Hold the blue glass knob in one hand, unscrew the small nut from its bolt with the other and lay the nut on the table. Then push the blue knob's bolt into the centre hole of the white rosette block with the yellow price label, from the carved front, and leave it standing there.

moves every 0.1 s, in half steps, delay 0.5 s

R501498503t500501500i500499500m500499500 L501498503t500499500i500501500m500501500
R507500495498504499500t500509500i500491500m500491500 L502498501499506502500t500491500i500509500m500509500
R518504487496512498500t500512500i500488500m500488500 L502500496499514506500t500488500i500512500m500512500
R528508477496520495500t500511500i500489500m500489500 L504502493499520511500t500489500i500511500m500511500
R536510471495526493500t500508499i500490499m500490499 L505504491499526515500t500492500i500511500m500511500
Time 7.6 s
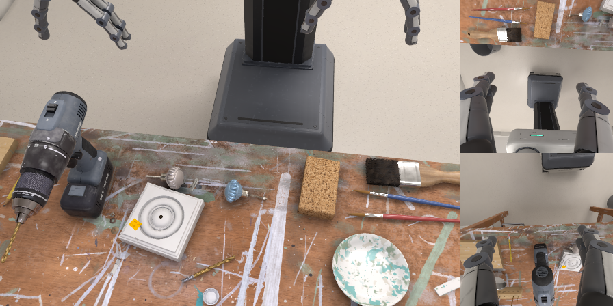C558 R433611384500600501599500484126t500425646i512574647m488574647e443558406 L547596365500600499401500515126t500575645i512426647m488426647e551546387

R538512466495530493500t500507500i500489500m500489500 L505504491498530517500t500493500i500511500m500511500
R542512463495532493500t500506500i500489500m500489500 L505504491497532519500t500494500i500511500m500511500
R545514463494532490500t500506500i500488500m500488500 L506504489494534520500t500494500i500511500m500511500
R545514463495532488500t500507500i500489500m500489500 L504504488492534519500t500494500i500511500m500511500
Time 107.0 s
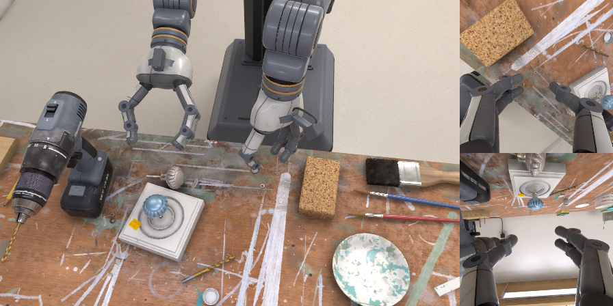C558 R467626338487538408599497485060t500461645i512537646m488538646e479602419 L513641336489597478424477439041t500529645i512471647m488472647e529586373

hold
hold
hold
hold
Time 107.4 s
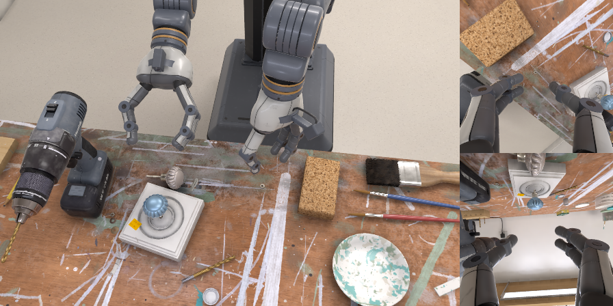C558 R467626338487538408599497485060t500461645i512537646m488538646e479602419 L513641336489597478424477439041t500529645i512471647m488472647e529586373

hold
hold
hold
hold
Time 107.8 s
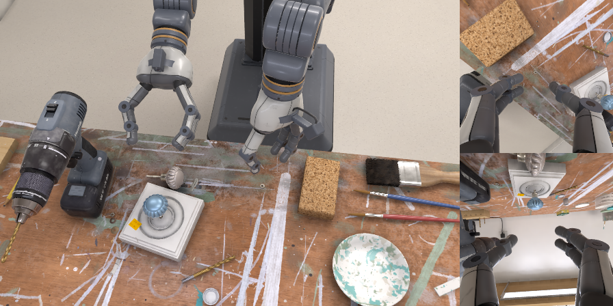C558 R467626338487538408599497485060t500461645i512537646m488538646e479602419 L513641336489597478424477439041t500529645i512471647m488472647e529586373

done
